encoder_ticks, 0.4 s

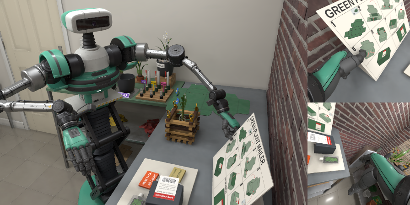R joints 57 79 -58 121 42 -61 60, 513 -317 1055, 22 -3 -98, 97 -14 22, 96, tips 15 -12 123, 21 106 124, 4 106 125, -13 107 122, -28 104 102. L joints 95 37 -124 53 120 -25 21, 688 289 945, 4 -33 -94, -99 -16 1, 53, tips 60 -80 85, 28 -143 97, 4 -154 102, -9 -35 65, -16 -31 75. Torso joints 333. Base. Camera 1225 -579 1650, -69 57 -45, 65 76 -4
2698,2942,1389,3425,2524,1359,2727,96,15,-12,123,21,106,124,4,106,125,-13,107,122,-28,104,102,3131,2471,632,2653,3414,1761,2285,53,60,-80,85,28,-143,97,4,-154,102,-9,-35,65,-16,-31,75,333,0,0,2048

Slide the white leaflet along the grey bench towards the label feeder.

2698,2942,1389,3425,2524,1360,2727,96,15,-12,123,21,106,124,4,106,125,-13,107,122,-28,104,102,3033,2303,752,2396,3465,1681,2160,53,62,-80,82,25,-143,96,4,-154,102,-9,-33,67,-14,-31,71,333,0,0,2048
